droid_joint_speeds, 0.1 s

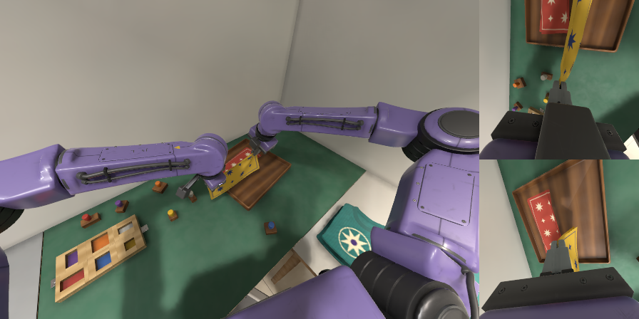R joints 131 52 51 108 -62 -74 -41, 554 -236 181, 35 4 -93, -86 -38 -34, 2. L joints 115 14 77 104 -60 -95 51, 461 -32 180, 35 4 -94, -86 -38 -34, 2. Torso joints 680. Base. Camera 127 -26 617, 66 -22 -72, -32 -95 0

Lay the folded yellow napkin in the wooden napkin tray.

[-0.34, -0.03, 0.11, -0.64, -0.28, 0.47, -0.61, 0.94, -0.20, -0.60, -0.07, -0.92, -0.37, 0.06, -0.24, 1.00, 0.006, 0.000, 0.000, 0.00]
